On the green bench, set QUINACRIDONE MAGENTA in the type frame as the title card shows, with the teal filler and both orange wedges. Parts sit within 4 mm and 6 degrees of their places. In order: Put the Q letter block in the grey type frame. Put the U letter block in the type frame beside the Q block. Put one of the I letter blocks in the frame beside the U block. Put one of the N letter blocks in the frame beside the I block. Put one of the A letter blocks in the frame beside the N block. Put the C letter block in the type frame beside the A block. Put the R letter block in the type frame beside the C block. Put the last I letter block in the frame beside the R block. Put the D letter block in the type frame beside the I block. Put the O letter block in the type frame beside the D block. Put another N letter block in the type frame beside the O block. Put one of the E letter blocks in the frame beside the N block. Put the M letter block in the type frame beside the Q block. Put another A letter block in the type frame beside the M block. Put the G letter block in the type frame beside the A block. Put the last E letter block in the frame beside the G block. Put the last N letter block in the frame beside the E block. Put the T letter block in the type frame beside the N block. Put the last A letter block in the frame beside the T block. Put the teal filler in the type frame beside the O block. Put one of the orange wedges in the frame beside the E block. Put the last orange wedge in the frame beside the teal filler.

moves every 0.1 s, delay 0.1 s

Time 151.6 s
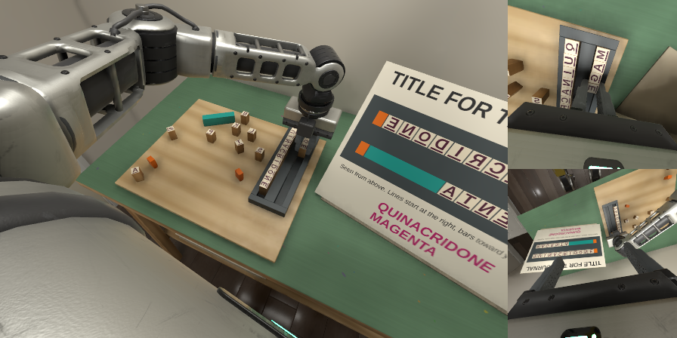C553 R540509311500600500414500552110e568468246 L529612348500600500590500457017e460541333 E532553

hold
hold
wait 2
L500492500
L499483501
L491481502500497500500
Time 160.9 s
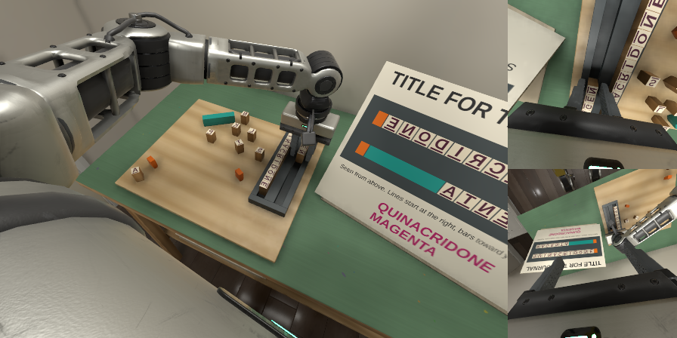C553 R540509311500600500414500552110e569468246 L527612343500600500410500543028e458543333 E532553

L499483500
L492481502500504500500
L482484505500509500500
L468490508500516500500
L457497510500522500500
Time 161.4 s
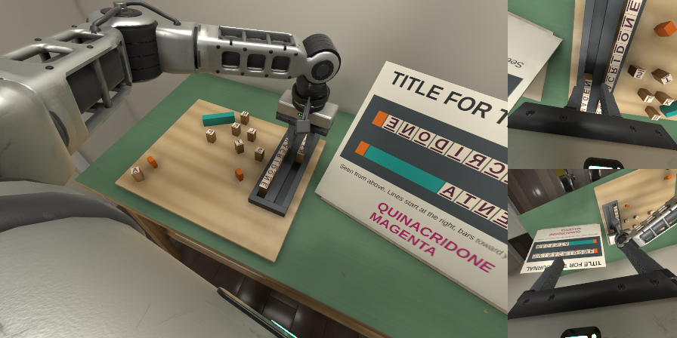C553 R540509311500600500414500552110e568468246 L523605344500600500413500549028e453540334 E532553

L449500512500525500500
L447501513500526500500e453491492
L452502511500524500500
L460504509500521500500
L472506506500515501500
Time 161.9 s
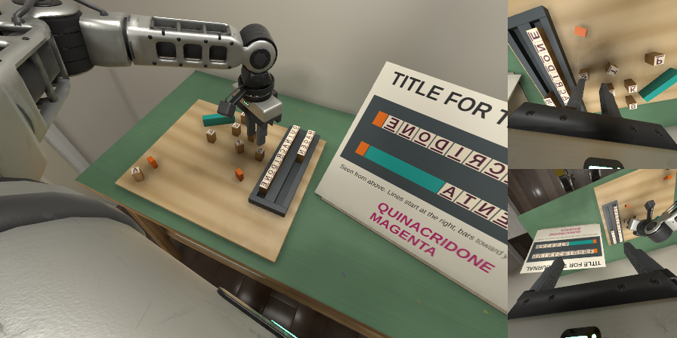C553 R540509311500600500414500552110e569468246 L498604350501600500443500582028e429536330 E532553

L484506504500508501500
L492505503500504500500
L496503501
hold
hold
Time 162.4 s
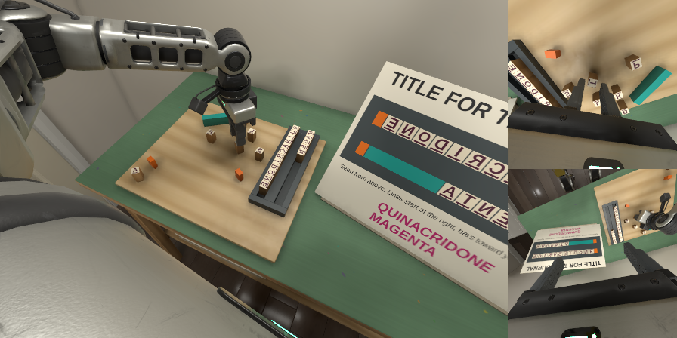C553 R540509311500600500414500552110e569468246 L489607352501600500457500590028e422536328 E532553

hold
L500505500
L500509500
L500512500
L500512500
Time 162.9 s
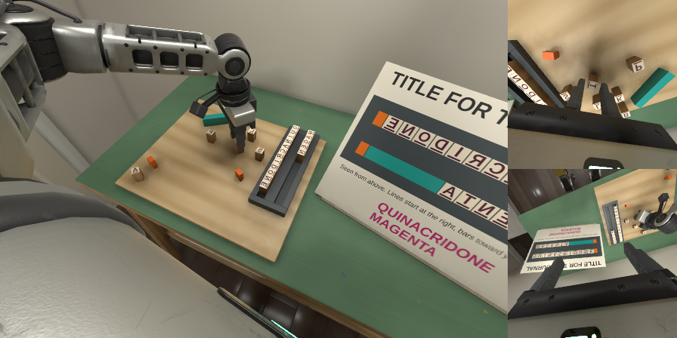C553 R540509311500600500414500552110e569468246 L488609352501600500457500590028e422537328 E532553

L500510500
L500507500
hold
L500501500
L500500500500500500482
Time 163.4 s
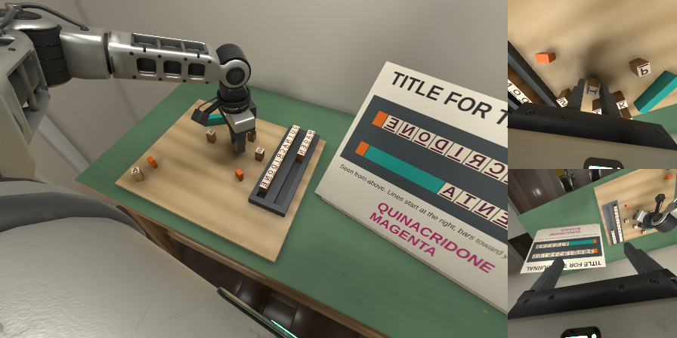C553 R540509311500600500414500552110e569468246 L488613352500600500457500590028e423539328 E532553

hold
hold
hold
hold
L500500500500500500493
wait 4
L500493500
L500485500
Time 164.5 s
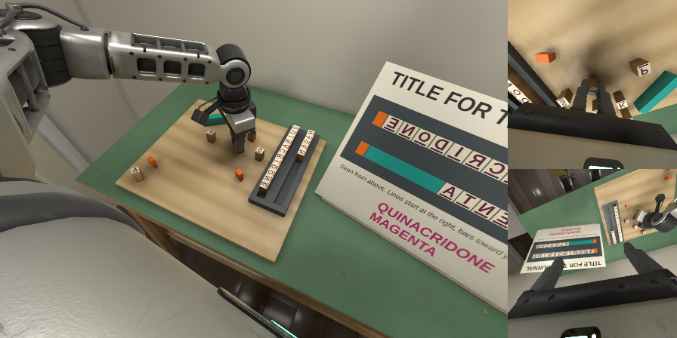C553 R540509311500600500414500552110e569468246 L488613352500600500457500590017e423539328 E532553

L500477500
L502473500
L508477497499496500500
L517484493499491501500e511493506
L530491488500484501500
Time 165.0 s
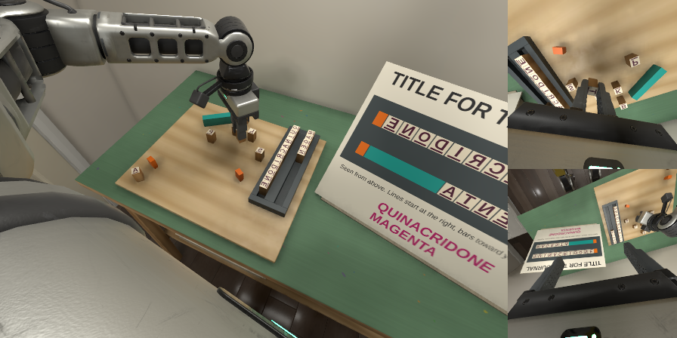C553 R540509311500600500414500552110e569468246 L491601351500600500453501588017e423535328 E532553

L541497484500478500500
L547500481500475500500
L550501479500474500500
L546502481500475500500
L538504484500479499500e536503503
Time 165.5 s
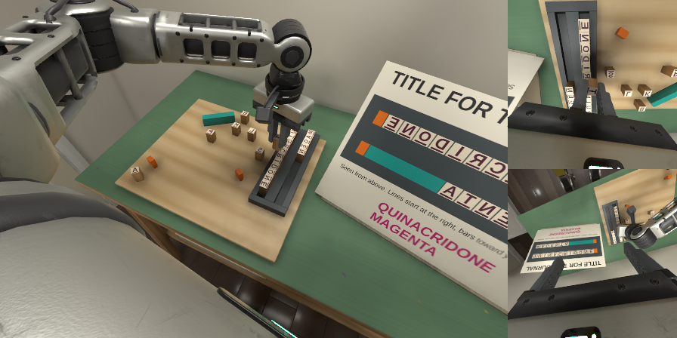C553 R540509311500600500414500552110e568468246 L515600342499600500420500560017e441536333 E532553

L526506489500486499500e525501501
L515507494500492499500e513506499
L507512499500496500500e507509498
L503516502e505506499
L501513503e501505499
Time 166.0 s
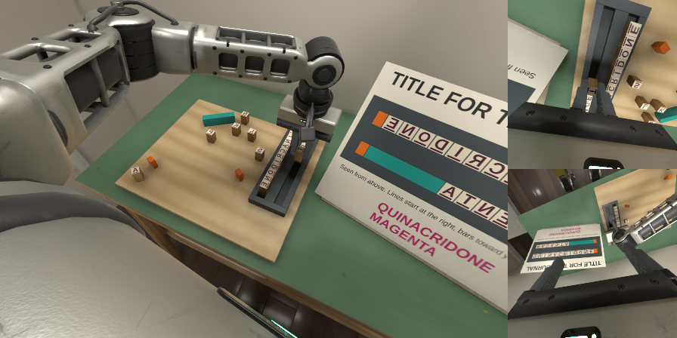C553 R540509311500600500414500552110e569468246 L525605338500600500410500544017e454540334 E532553

L501506502e499504499
L500502501
hold
hold
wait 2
L500502500
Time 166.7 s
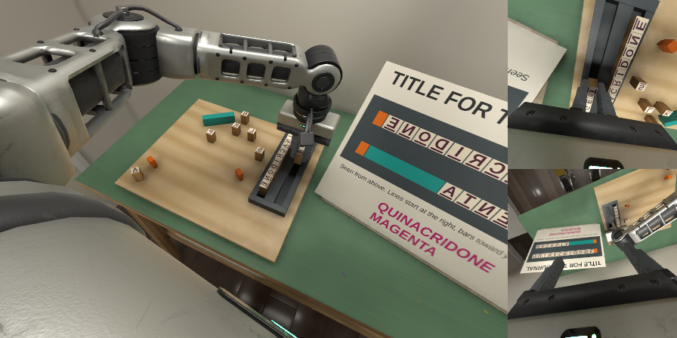C553 R540509311500600500414500552110e568468246 L525608339500600500410500544017e454541333 E532553

L500503500
L500504500
L500505501
L500505501
L501505501
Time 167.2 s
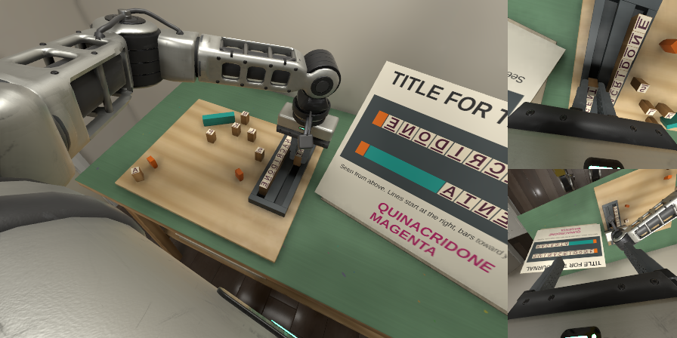C553 R540509311500600500414500552110e569468246 L525610339500600500410500544017e454542333 E532553

L501506501
L500506500
L500503500
hold
hold
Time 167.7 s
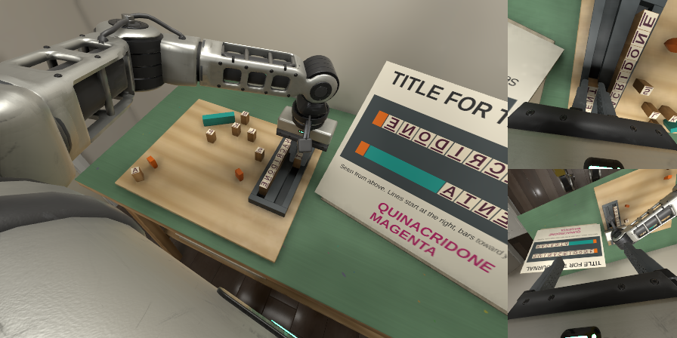C553 R540509311500600500414500552110e569468246 L525612339500600500410500544017e455543333 E532553

L500500500500500500511
hold
hold
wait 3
L500491500
L499483500
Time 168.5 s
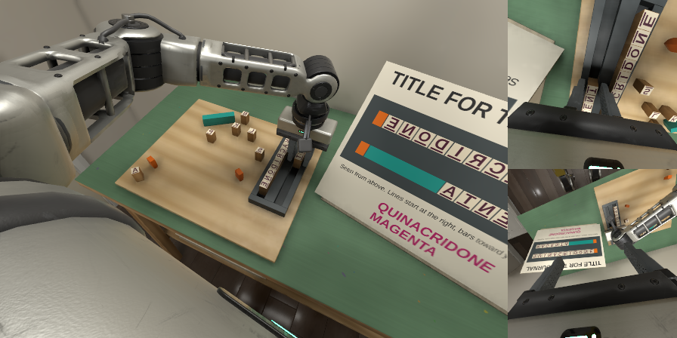C553 R540509311500600500414500552110e569468246 L525612339500600500410500544028e455543333 E532553

L491481499500502500500
L480484498500504500500
L466490497500507500500
L453497496500510500500e453492496
L444500495500512500500e445491491
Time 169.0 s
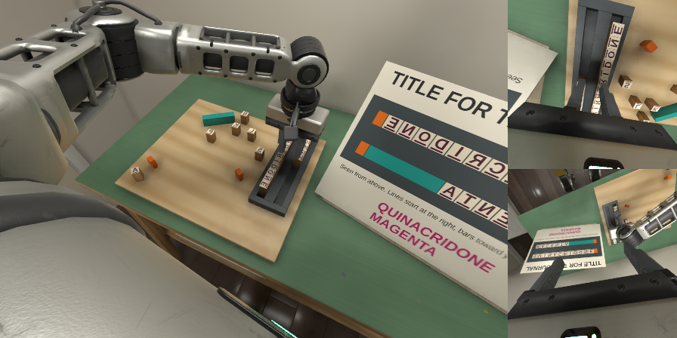C553 R540509311500600500414500552110e568468246 L517604338500600500413500549028e445539333 E532553

L441500495500513500500e444489486
L440500495500514500500
L439500495499514500500
L439501494499513501500
L439501494500513501500
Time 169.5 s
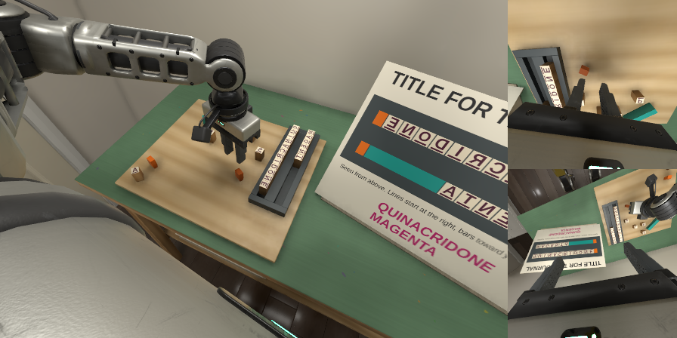C553 R540509311500600500414500552110e569468246 L484604336501600500428500569028e414534324 E532553

L439500494500514501500
L439500495500514500500
L439500495500513500500
L441501494500513501500
L447502495499512501500
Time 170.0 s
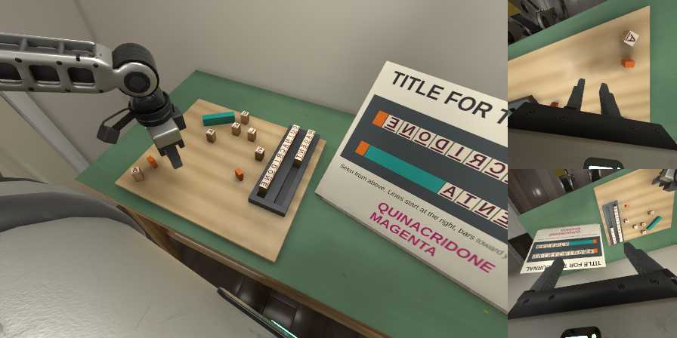C553 R540509311500600500414500552110e569468246 L451604332501600501448500585028e390526300 E532553

L456504496499510500500
L470506498500507500500e490495477
L482506499500504501500e495500488
L491504500e499499497
L496503500
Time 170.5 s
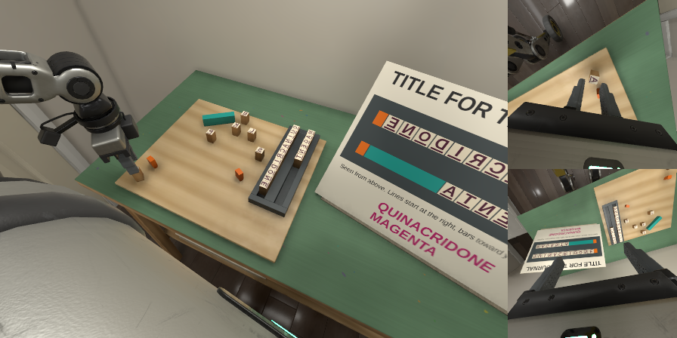C553 R540509311500600500414500552110e569468246 L430606330500600500462500593028e382521285 E532553

L499502500500500500500
hold
hold
L500504500
L500509500
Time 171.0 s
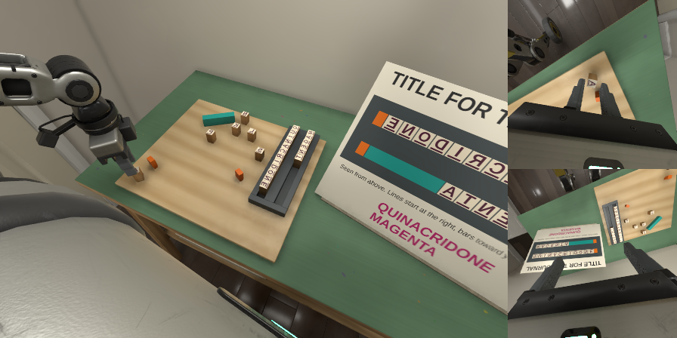C553 R540509311500600500414500552110e569468246 L429607330500600500463500593028e382521285 E532553

L500512500
L500512500
L500510500
L500506500
L500503500
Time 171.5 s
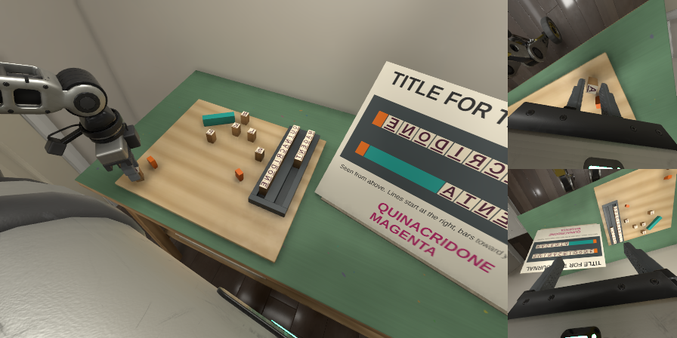C553 R540509311500600500414500552110e569468246 L429613330500600500463500593028e383522288 E532553

hold
hold
L500500500500500500482
hold
hold
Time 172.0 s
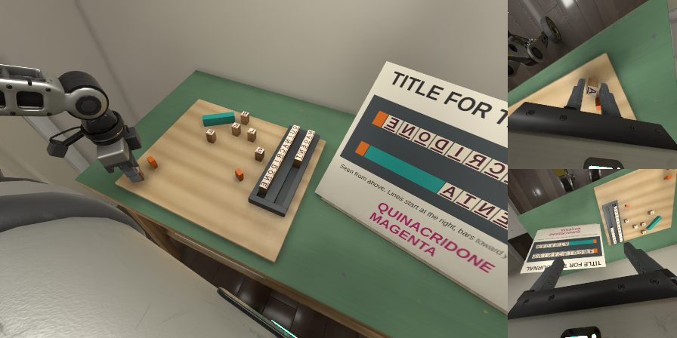C553 R540509311500600500414500552110e569468246 L429614330500600500463500593023e384522288 E532553

hold
hold
L500500500500500500493
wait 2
L500493500
L500485500
L500477500
L502473500
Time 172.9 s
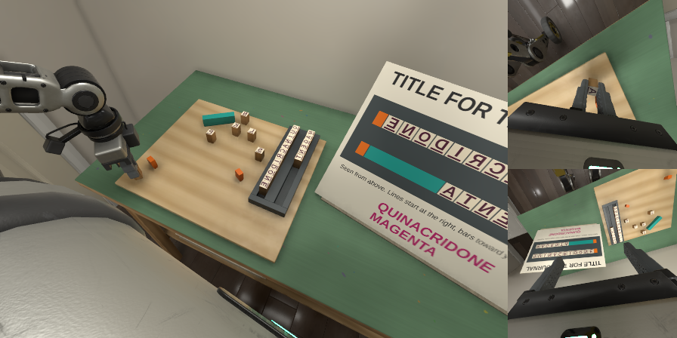C553 R540509311500600500414500552110e569468246 L429610330500600500463500593017e383521286 E532553

L509477500500498500500
L518484501500496500500
L534492501500493500500
L546498502500490500500
L554500502500488500500
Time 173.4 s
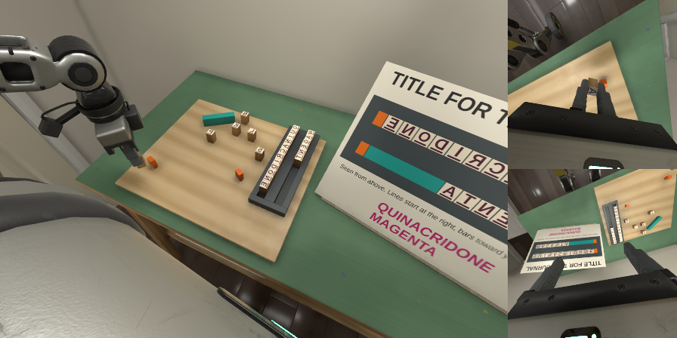C553 R540509311500600500414500552110e569468246 L438600330500600500457500590017e384522288 E532553

L558501502500487500500
L560500502500486500500
L560500502500486499500
L559500502500486499500e546511542
L559500501500486500500e549510538
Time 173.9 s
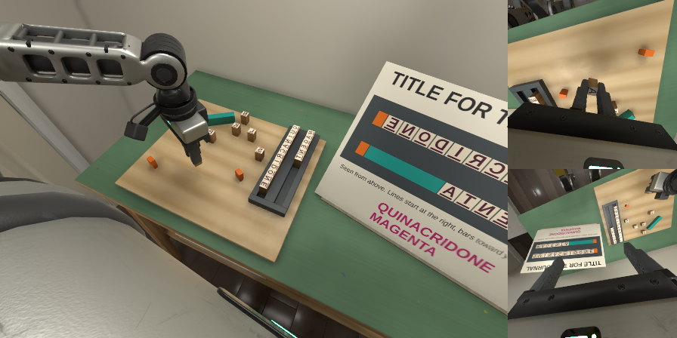C553 R540509311500600500414500552110e569468246 L469600332500600500436500577017e401531314 E532553

L559499502500486500500e553510533
L560501502500487499500
L560500502501487499500
L558500501501487499500
L551502501500488500500
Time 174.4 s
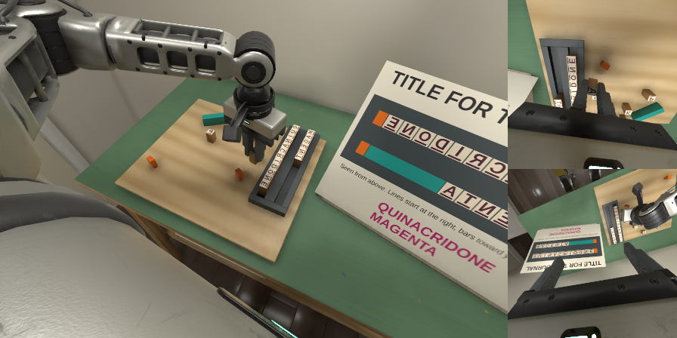C553 R540509311500600500414500552110e568468246 L502600333500600500418500558017e430536331 E532553

L543504501500490500500
L530505501500493499500
L517507501500496499500
L508512502
L503516503
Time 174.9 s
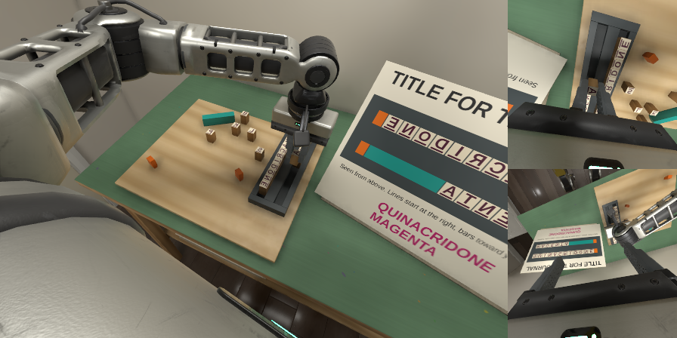C553 R540509311500600500414500552110e568468246 L522602333500600500410500544017e450540334 E532553

L501513503
L500506502e501499500
L500502501
hold
hold
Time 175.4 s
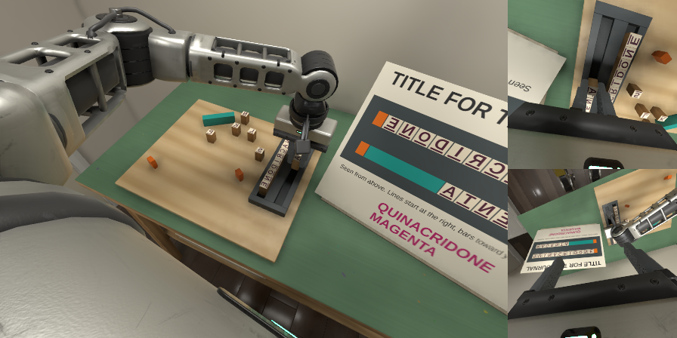C553 R540509311500600500414500552110e569468246 L523608335500600500410500544017e452542333 E532553

hold
L500501500
L500502500
L500503500
L500504500
L500505501
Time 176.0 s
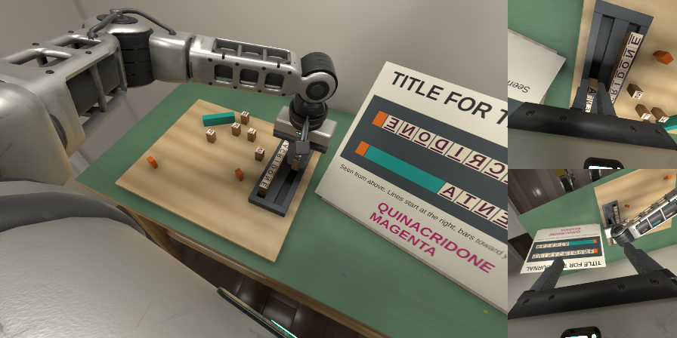C553 R540509311500600500414500552110e569468246 L523608335500600500410500544017e452542333 E532553

L500505501
L500505501
L501506501
L501506501
hold
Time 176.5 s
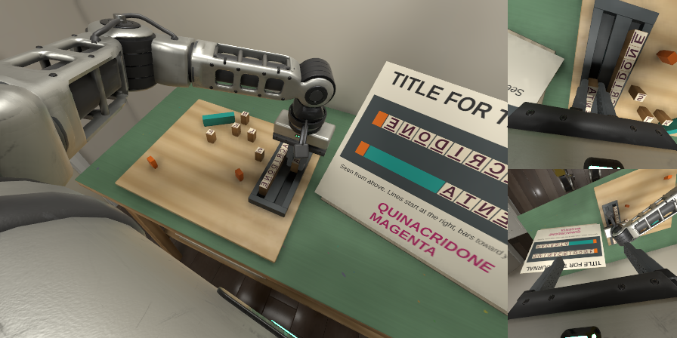C553 R540509311500600500414500552110e569468246 L523611335500600500410500544017e452544333 E532553

L500501500
hold
hold
L500500500500500500511
hold
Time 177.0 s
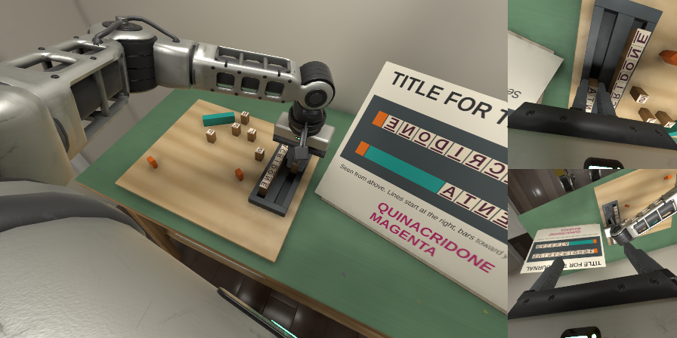C553 R540509311500600500414500552110e569468246 L523612335500600500410500544020e452544333 E532553

hold
hold
L500491500
L499482501
L494480506500503500500
L485484512500508500500
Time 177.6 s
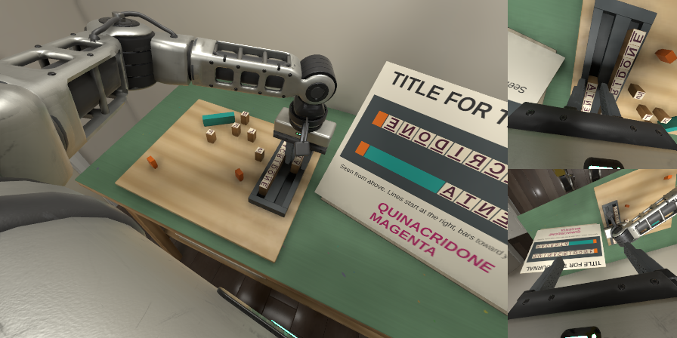C553 R540509311500600500414500552110e569468246 L523608335500600500410500544028e452542333 E532553

L475490522500513500500
L466497531500518500500
L460500536500521500500e469492497
L458501538500523500500e470490496
L457500540500524500500
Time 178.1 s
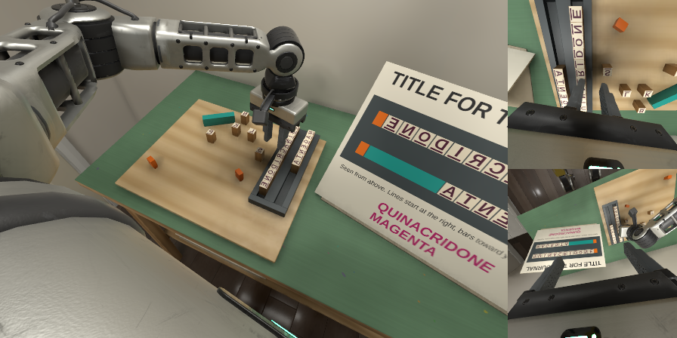C553 R540509311500600500414500552110e569468246 L508604348500600500425500566028e439538333 E532553

L456500539500524501500
L455500539501524501500
L457501538501524500500
L462502534500521500500
L468504529500517500500
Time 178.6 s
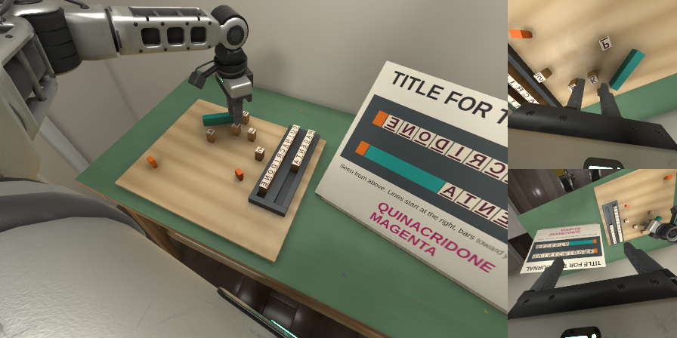C553 R540509311500600500414500552110e569468246 L484604370500600500462500592028e426535329 E532553

L479505520501512500500
L487506512501507501500
L494505506500504501500
L498503502500502500500
hold
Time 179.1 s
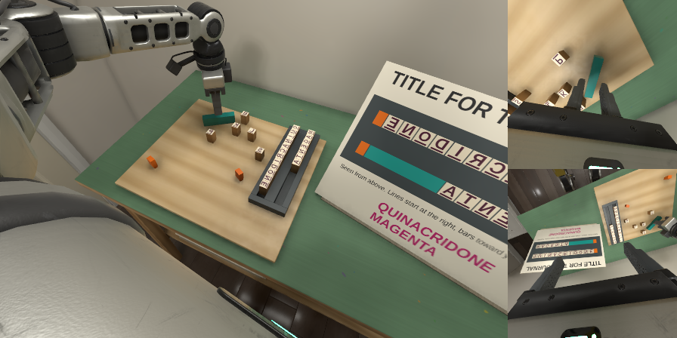C553 R540509311500600500414500552110e568468246 L473606380500600500481500598028e425536329 E532553

hold
L500500500
hold
L500501500
L500505500
L500509500
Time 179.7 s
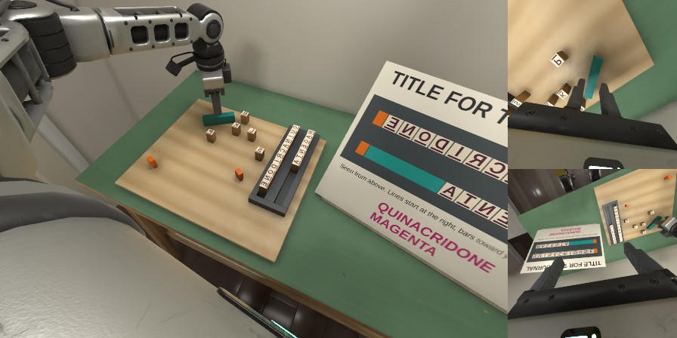C553 R540509311500600500414500552110e568468246 L473607380500600500482500598028e425536329 E532553

L500513500
L500515500e504503501
L500512500e503501501
L501507500
L500503500
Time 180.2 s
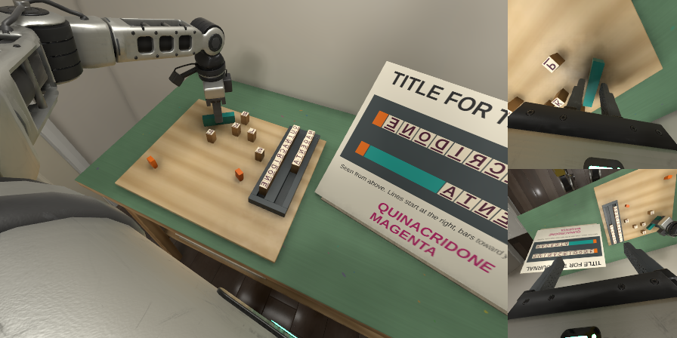C553 R540509311500600500414500552110e569468246 L473613380500600500482500598028e426538329 E532553

hold
L500500500500500500482
L500500500
hold
hold
L500500500500500500493
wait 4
L500493500
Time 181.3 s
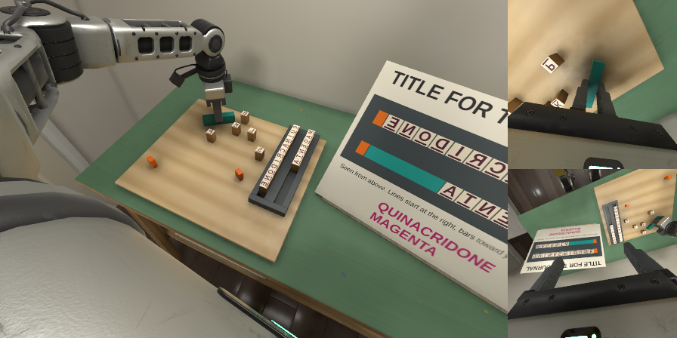C553 R540509311500600500414500552110e568468246 L473614380500600500482500598017e426538329 E532553

L500485500
L500477500
L501473499500499500500
L506477492500496500500
L512483484500493500500
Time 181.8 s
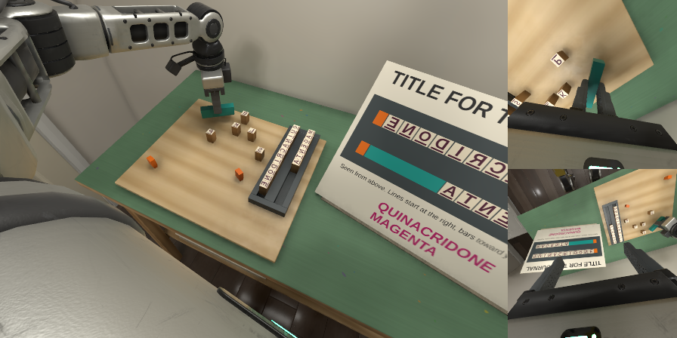C553 R540509311500600500414500552110e568468246 L473605380500600500481500598017e424535329 E532553

L522491472500487500500
L530497461499482500500
L535500453499479500500e505500502
L537501450500477500500e510500504
L539500449500476500500e516503506
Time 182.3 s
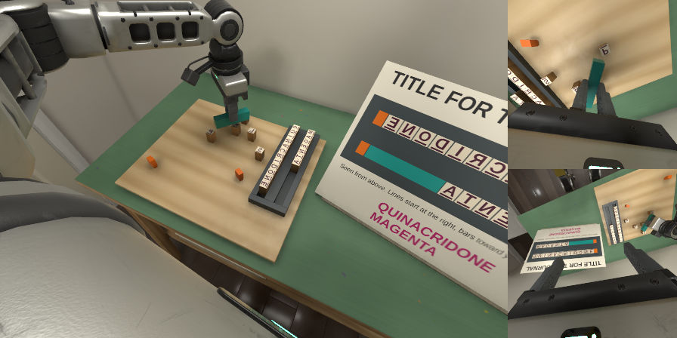C553 R540509311500600500414500552110e568468246 L486600363500600500455500590017e424534329 E532553

L539500449499475500500e521505507
L539500449499475500500e525507507
L538501450499476500500e530508507
L533502455499479500500e531507506
L527504463500483500500
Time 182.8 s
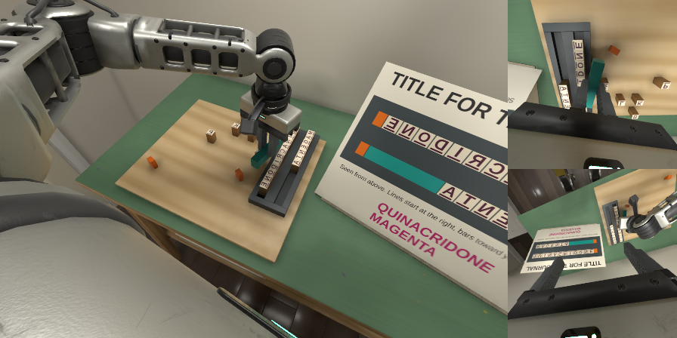C553 R540509311500600500414500552110e569468246 L508601335500600500421499561017e437537332 E532553

L520505475500488499500
L512507485500492499500
L506512495
L502517500
L501513503
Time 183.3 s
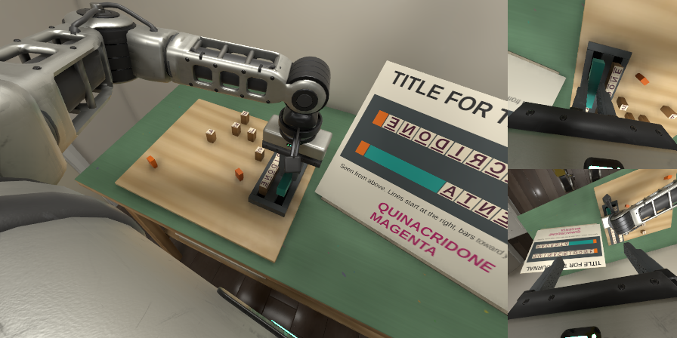C553 R540509311500600500414500552110e568468246 L517604323500600501410500543017e447541333 E532553

L501506503
hold
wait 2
L500500500
L499502500
L499504500
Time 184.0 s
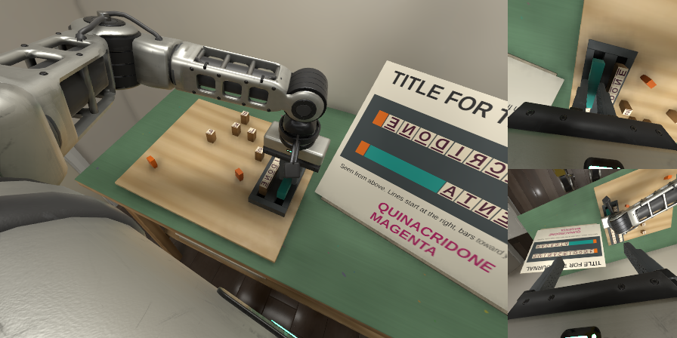C553 R540509311500600500414500552110e568468246 L518608323500600501410500544017e447543333 E532553

L500504500
L500504501
L500505501
L500506501
L501506501
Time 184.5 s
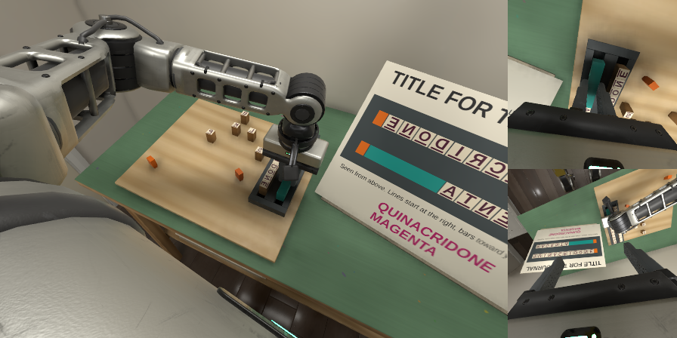C553 R540509311500600500414500552110e568468246 L518610324500600500410500544017e447544333 E532553

L501505501
hold
L500501500
hold
hold
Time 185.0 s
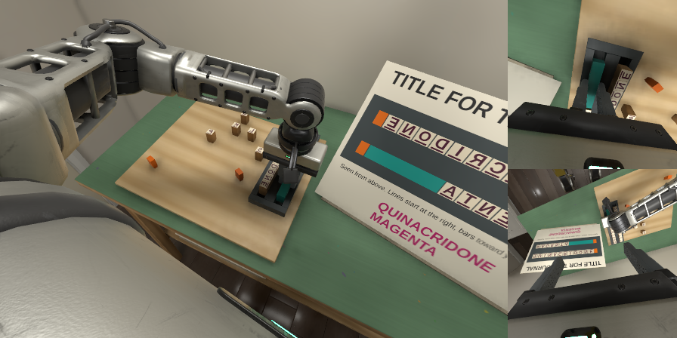C553 R540509311500600500414500552110e568468246 L518613324500600500410500544017e447545332 E532553

L500500500500500500511
hold
hold
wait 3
L500490500
L499480500
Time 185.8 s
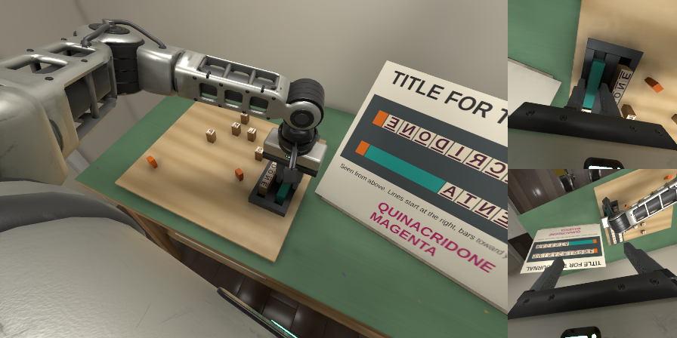C553 R540509311500600500414500552110e568468246 L518612324500600500410500544028e447545332 E532553

L491479502500504500500
L480483504500510500500
L466490507499517500500e466487497
L454497510500522501500e454488492
L452502510500523500500e454490488
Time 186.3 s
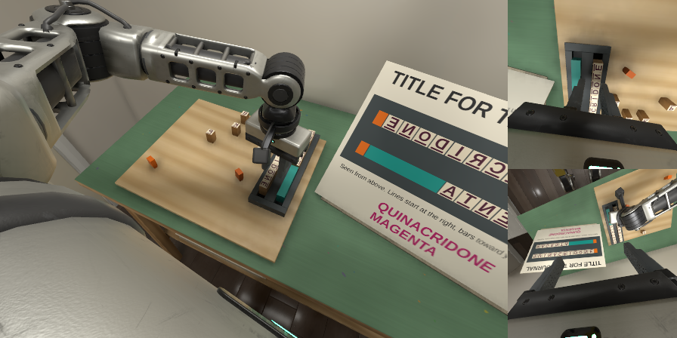C553 R540509311500600500414500552110e568468246 L507604326500600500420500560028e438539332 E532553

L457505508500521500500
L470506506500515501500
L482506504500509501500
L492505502500505500500
L497503501
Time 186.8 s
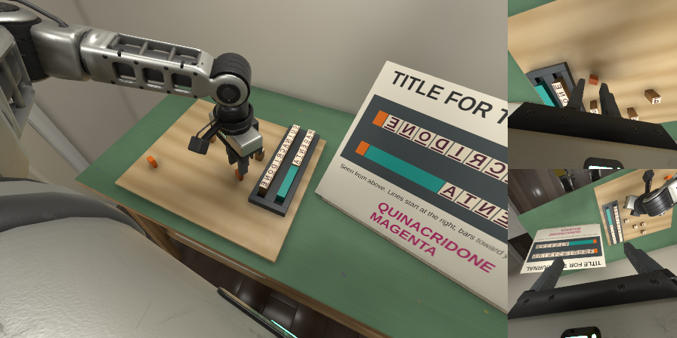C553 R540509311500600500414500552110e568468246 L489606330500600500441500580028e419536326 E532553

hold
hold
hold
L500505500
L500510500
L500513500
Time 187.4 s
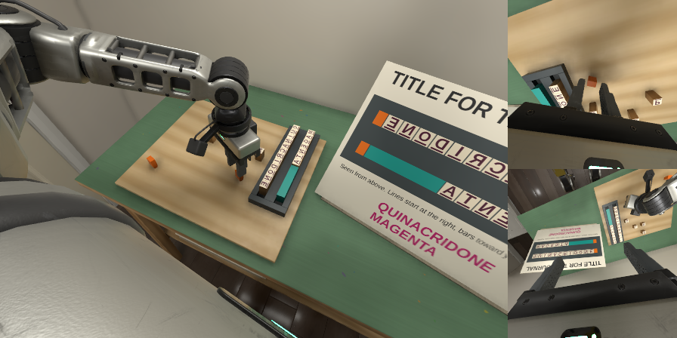C553 R540509311500600500414500552110e568468246 L489608330500600501441500581028e419536326 E532553

L500514500
L500512500
L500508500
hold
hold
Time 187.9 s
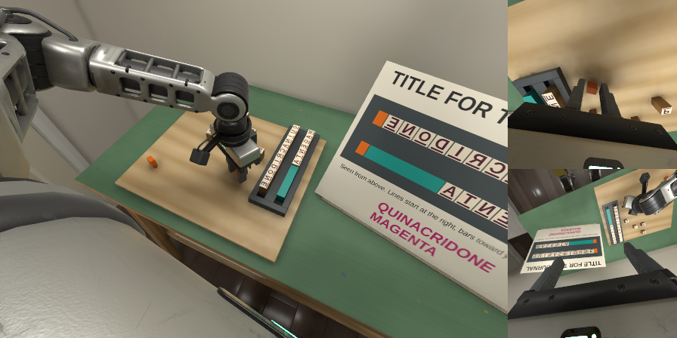C553 R540509311500600500414500552110e568468246 L489614330500600500441500581028e420539326 E532553

L500500500500500500482
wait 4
L500500500500500500493
hold
hold
L500493500
